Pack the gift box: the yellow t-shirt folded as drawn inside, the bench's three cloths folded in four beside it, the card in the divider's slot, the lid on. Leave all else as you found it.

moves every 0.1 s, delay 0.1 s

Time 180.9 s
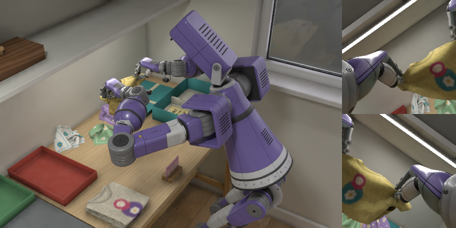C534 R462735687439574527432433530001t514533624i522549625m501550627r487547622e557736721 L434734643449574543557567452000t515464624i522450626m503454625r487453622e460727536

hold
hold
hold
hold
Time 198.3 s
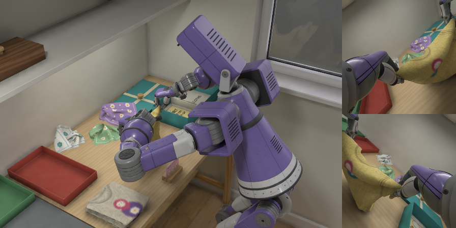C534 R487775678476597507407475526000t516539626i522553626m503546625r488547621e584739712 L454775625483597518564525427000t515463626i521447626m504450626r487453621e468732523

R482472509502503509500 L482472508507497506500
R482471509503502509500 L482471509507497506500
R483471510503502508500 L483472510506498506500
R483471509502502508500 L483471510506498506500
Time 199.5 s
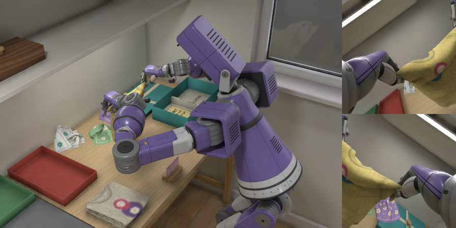C534 R470747687453587517419450530000t516539625i522553626m503546625r488547621e575734712 L436747634464587534562550439000t515463625i521447626m504450626r487453621e465727527

hold
hold
hold
hold
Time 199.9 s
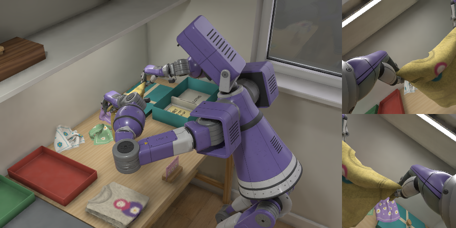C534 R470747687453587517419450530000t516539625i522553626m503546625r488547621e575734712 L436747634464587534562550439000t515463625i521447626m504450626r487453621e465727527

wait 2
R495493503501500501500 L495493503501500501500
R490486507501500503500 L489486507502500502500
R483481511501500504500e492491500 L483481511503500503500
R478481514501500505500 L478481514504500504500
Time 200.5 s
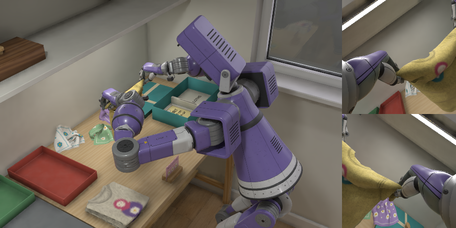C534 R468744688451586518420448529000t516539625i522553626m503546625r488547621e574733712 L434745635463586535561552440000t515463625i521447626m504450626r487453621e465726528

R471486518502500505500 L472486518504500504500
R468495521502500504500 L468495520503500503500
R468501521501500503500 L467501521502500502500e495501520
R472506517 L472506518e496501518
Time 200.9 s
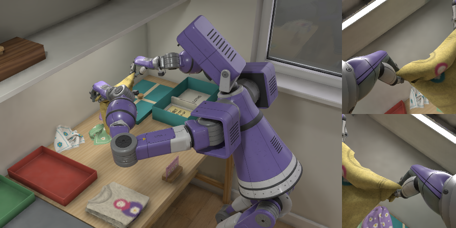C534 R456739695447582519423443528000t516539625i522553626m503546625r488547621e568732710 L423739642459582539559557443000t515463625i521447626m504450626r487453621e463726534

R484518509500500499500 L485518510499500499500e498505511
R496531502498500495500 L497531502497500496500e500509504
R506536497497500493500 L505535496495500495500
R511534494498500493500 L510534493495500495500
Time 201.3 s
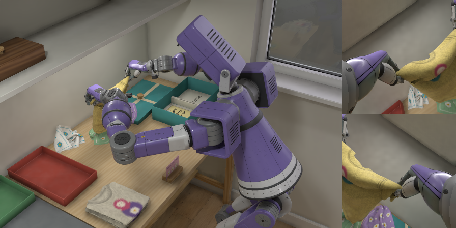C534 R449748699449584518421446529000t516539625i522553626m503546625r488547621e563734708 L416748647461584537560554441000t515463625i521447626m504450626r487453621e462728540

R516532490498500493500 L516532490495500495500
R520531486497500492500e510505502 L521531487494500494500
R524529485497501492500 L524529485494500494500
R525527485497500492500 L525528484495500494500
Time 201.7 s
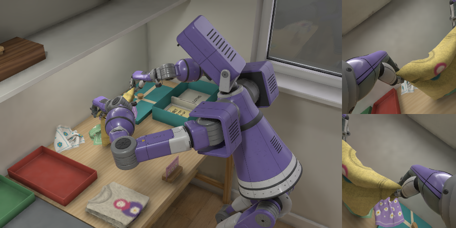C534 R455760695457589515416455530000t516539625i522553626m503546625r488547621e567738709 L422760643467589531564545438000t515463625i521447626m504450626r487453621e463731537

R525528484497500493500 L525528485495500494500
R524527484497500493500 L524527485494500494500e503502491
R523527485497500493500 L524527485494500494500
R523525485498500493500 L523525486495500495500
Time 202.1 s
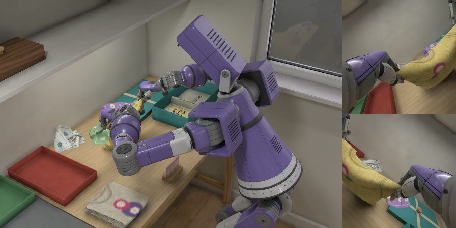C534 R467773688468594511412466532000t516539625i522553626m503546625r488547621e572741709 L434773635475594523567534434000t515463625i521447626m504450626r487453621e465734532

R524526485498500492500 L524526485495500495500
R524525484497500492500e508503500 L524525485495500495500
R522522485497500493500e508502501 L523522486495500495500
R521520487498500494500 L521520487495500495500
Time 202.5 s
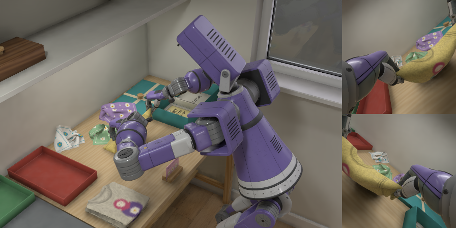C534 R478784681478597508409476534000t516539625i522553626m503546625r488547621e576744709 L444784629482597517570525433000t515463625i521447626m504450626r487453621e467736529

R517516490499500496500 L517516490496500496500
R512511492499500497500 L512510493497500497500
R506506495 L507505496
hold
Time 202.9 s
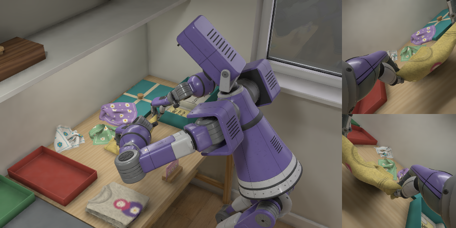C534 R484789678482598506408481534000t516539625i522553626m503546625r488547621e578746709 L450789625487598512571518432000t515463625i521447626m504450626r487453621e468738527

R500500500
hold
L500500500
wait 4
R505505497499500499500 L505505497
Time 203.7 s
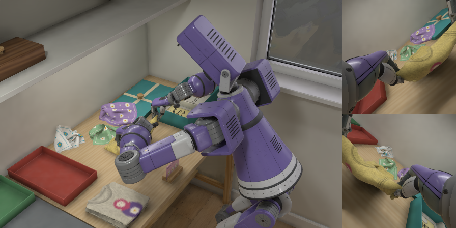C534 R484790677483598506408482534000t516539625i522553626m503546625r488547621e578746709 L451790625487598512571517431000t515463625i521447626m504450626r487453621e468738526

R512511494499500498500 L511511493499500499500
R519517489499500497500 L518517487498500498500
R524521486499500497500 L522521484498500498500e505504490
R527523484499500497500 L526523482498500497500
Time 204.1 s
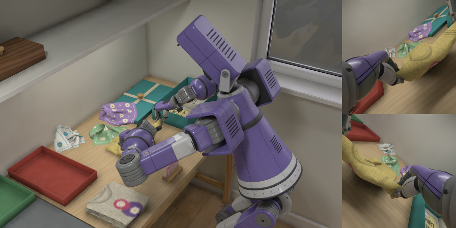C534 R489794675486599505407485534000t516539625i522553626m503546625r488547621e581747708 L455794622488599510571516431000t515463625i521447626m504450626r487453621e469740525

R527523484499500497500 L527523483497500497500
R528522483499500497500e512507497 L528522482497500497500
R528521483499500497500e512506497 L528521482
R529520482499500497500e512508496 L529520482498500498500
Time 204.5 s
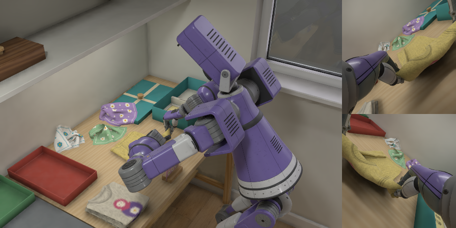C534 R502804667490599503407490534000t516539625i522553626m503546625r488547621e586751707 L468804613493599507571510431000t515463625i521447626m504450626r487453621e472743521

R528519482499500497500e512510496 L528519483498500498500
R522515486e510508496 L522515486498500498500
R515509490e507505497 L515510490
R507504495500500499500 L507504495
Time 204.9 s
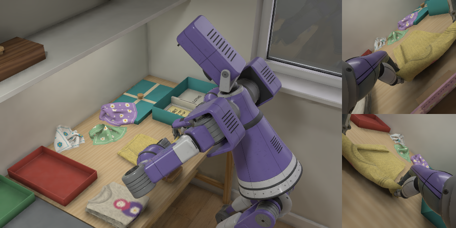C534 R512811661493600503406492535000t516539625i522553626m503546625r488547621e591755706 L478811607495600505572507431000t515463625i521447626m504450626r487453621e475746517

hold
R500500500 L500500500
hold
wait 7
R495494506500500501500 L495494506
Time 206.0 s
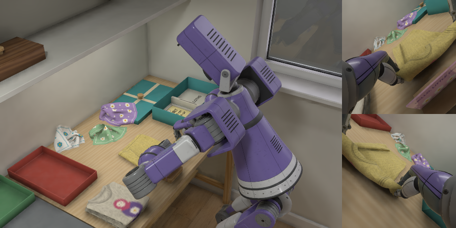C534 R513812660494600502406493534000t516539625i522553626m503546625r488547621e592755705 L479812606495600505572507431000t515463625i521447626m504450626r487453621e476747517

R489487512500500502500 L489487512501500501500
R482481518501500503500 L482480518502500502500
R478476521501500503500 L478476521502501503500
R475471523501500503500 L474471522503500503500
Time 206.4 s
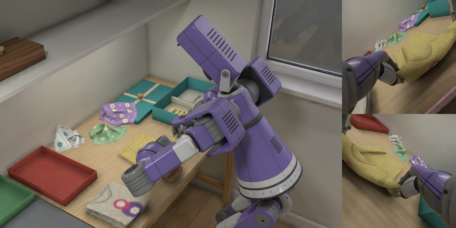C534 R509807664491600503407491534000t516539625i522553626m503546625r488547621e591753707 L475807610494600506572509431000t515463625i521447626m504450626r487453621e474746519

R473469522501500504500 L473469522503500503500e489487512
R472468521502500506500 L473468520504500504500e490486510
R472468519503500507500e490486505 L472468519505500505500e492488507
R473468517503500508500 L472468517506500506500e495490505
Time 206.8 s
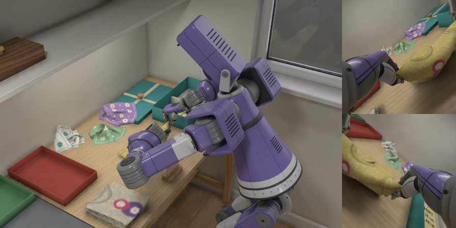C534 R498794674485599505407484534000t516539625i522553626m503546625r488547621e588747709 L464794620489599510571515431000t515463625i521447626m504450626r487453621e470741524

R472466518503500509500 L472467517507500507500e495490505
R473466518503500509500 L473467517507500507500
R473466518503500508500 L473465517507500507500
R473465517503500509500 L473464517506500507500
